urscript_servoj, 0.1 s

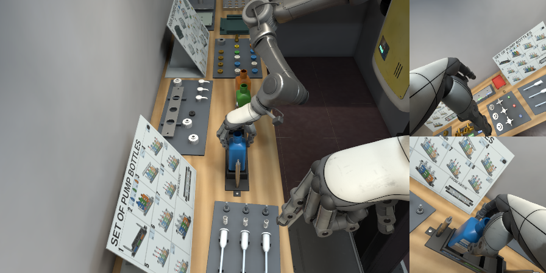R joints 62 28 -94 119 22 -93 112, 509 26 991, 0 0 -100, 100 -2 0, 47, tips 13 19 134, 26 83 135, 7 83 135, -11 46 60. L joints -12 83 54 127 91 -96 28, 414 538 1389, 0 0 -100, -100 0 0, 74, tips 9 10 133, 16 -112 134, 6 -47 80, -11 -44 72. Torso joints 901. Base. Camera 550 769 1760, 6 -71 -70, -100 -4 -4
servoj([1.0820, 0.4856, -1.6370, 2.0819, 0.3783, -1.6181, 1.9536]) # right
rq_move(138) # right
set_thumb([0.013, 0.019, 0.134]) # right
set_index([0.026, 0.083, 0.135]) # right
set_middle([0.007, 0.083, 0.135]) # right
set_ring([-0.011, 0.046, 0.060]) # right
servoj([-0.2152, 1.4463, 0.9443, 2.2080, 1.5949, -1.6689, 0.4963]) # left
rq_move(74) # left
set_thumb([0.009, 0.010, 0.133]) # left
set_index([0.016, -0.112, 0.134]) # left
set_middle([0.006, -0.047, 0.080]) # left
set_ring([-0.011, -0.044, 0.072]) # left
set_torso([0.901])
set_base([0.000, 0.000, 0.0000])

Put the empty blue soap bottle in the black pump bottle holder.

servoj([1.0723, 0.4824, -1.6446, 2.0747, 0.3658, -1.6137, 1.9559]) # right
rq_move(174) # right
set_thumb([0.013, 0.042, 0.129]) # right
set_index([0.024, 0.072, 0.134]) # right
set_middle([0.007, 0.071, 0.132]) # right
set_index([0.017, -0.113, 0.135]) # left
set_middle([0.006, -0.047, 0.081]) # left
set_base([0.000, 0.000, 0.0002])
